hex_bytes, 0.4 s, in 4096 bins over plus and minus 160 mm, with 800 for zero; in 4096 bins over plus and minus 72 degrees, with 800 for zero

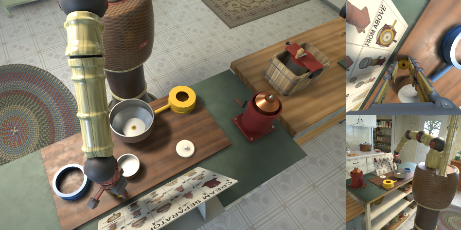R -172 866 204, 0 100 0, -90 0 44, 31. Base. Camera 907, 2 85 53, 100 -3 0

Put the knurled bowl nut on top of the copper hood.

6146B64DD7FC7F9776FF0800800800
